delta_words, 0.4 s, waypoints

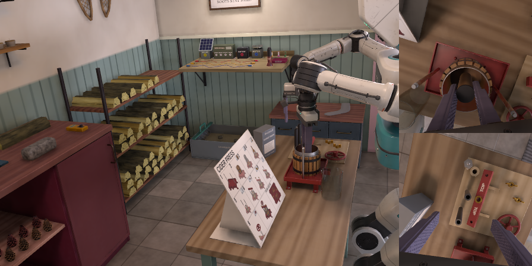R 393 631 1675, 0 100 -1, 96 0 -27, 104. L 363 664 1424, 0 100 -1, -2 1 100, 31. Base. Camera 1445, -3 36 93, 100 9 0

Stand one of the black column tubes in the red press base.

R up 1 tipaway 0 L right 0 tipaway 0 open 10 B500500500
